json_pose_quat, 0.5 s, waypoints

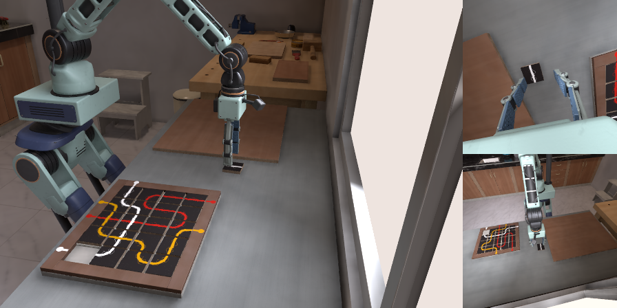R 574 -101 65, 0 0 -100, -5 -100 0, 70. Base. Camera 761 -1087 573, -17 88 -45, 98 19 2
{"arm": {"position": [0.574, -0.101, 0.065], "rotation": [0.002, 1.000, -0.024, -0.002], "gripper": 0.070}, "base": [0.000, 0.000, 0.000]}

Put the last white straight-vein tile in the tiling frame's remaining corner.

{"arm": {"position": [0.578, -0.081, 0.043], "rotation": [-0.002, 1.000, -0.028, -0.001]}}
